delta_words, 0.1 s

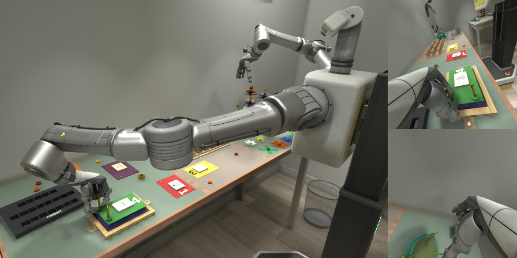R 289 252 1464, 0 100 0, -31 0 95, 104, tips 9 -10 133, 25 112 135, 7 113 135, -11 113 131. L -262 528 657, 21 97 -12, -48 0 -88, 6, tips 17 -35 123, 18 -67 124, 7 -47 74, -11 -44 66. Base. Camera 569, 2 36 93, 100 -5 0

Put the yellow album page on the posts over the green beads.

R tipaway 0 L up 14 open 10t499508499i499491499m500500501r500500504 B500500500
